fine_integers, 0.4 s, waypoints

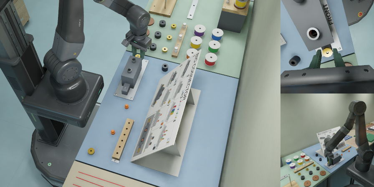R 306 238 57, 0 -5 -100, -96 29 -1, 31. Base. Camera 604 -683 1188, -17 53 -83, 95 30 0
30569,23806,5736,18525,-24980,624,3103,0,0,0

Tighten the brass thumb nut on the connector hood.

30380,23407,6888,25331,-17741,520,3103,0,-3,-2
